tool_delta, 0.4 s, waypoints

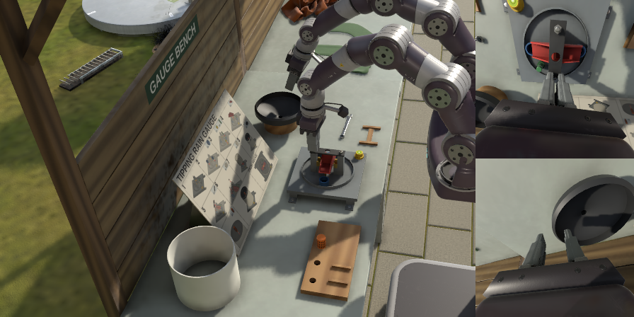R 66 1149 1761, -30 94 14, -43 0 -90, 39. L 105 1147 1407, 0 100 0, -41 0 -91, 9. Base. Camera 1274, -7 64 77, 99 11 0

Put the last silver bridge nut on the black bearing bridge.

R500500500 L500500501500500608491 B500500500
